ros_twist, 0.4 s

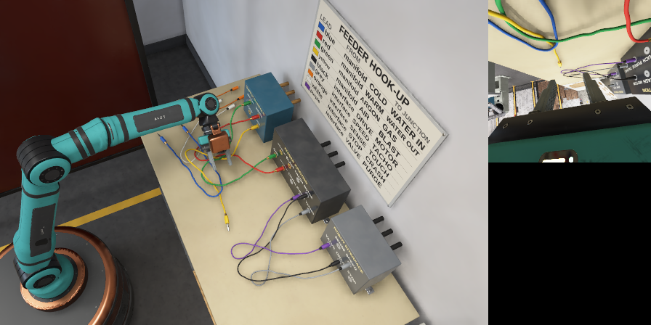R 801 -200 122, -21 -74 -64, 96 -29 1, 50. Camera 374 -826 1352, 34 40 -85, 79 -62 3

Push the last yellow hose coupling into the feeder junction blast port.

twist: {linear: {x: -0.043, y: -0.032, z: -0.001}, angular: {x: 0.01, y: 0.00, z: -0.23}}
gripper: {position: 0.050}
